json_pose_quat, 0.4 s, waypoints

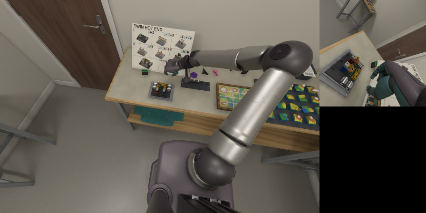R 589 182 132, 31 5 -95, 2 100 5, 11, tips 15 29 124, 15 65 126, 6 44 74, -10 40 66, -22 39 60. Base. Camera 7 168 790, 46 6 -88, 14 -99 0
{"arm": {"position": [0.589, 0.182, 0.132], "rotation": [0.158, 0.013, 0.987, 0.025], "gripper": 0.011, "thumb": [0.015, 0.029, 0.124], "index": [0.015, 0.065, 0.126], "middle": [0.006, 0.044, 0.074], "ring": [-0.010, 0.040, 0.066], "little": [-0.022, 0.039, 0.060]}, "base": [0.000, 0.000, 0.000]}

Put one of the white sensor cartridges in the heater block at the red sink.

{"arm": {"position": [0.590, 0.180, 0.132], "rotation": [0.157, 0.015, 0.987, 0.027], "index": [0.015, 0.066, 0.126]}, "base": [-0.003, -0.104, 0.001]}
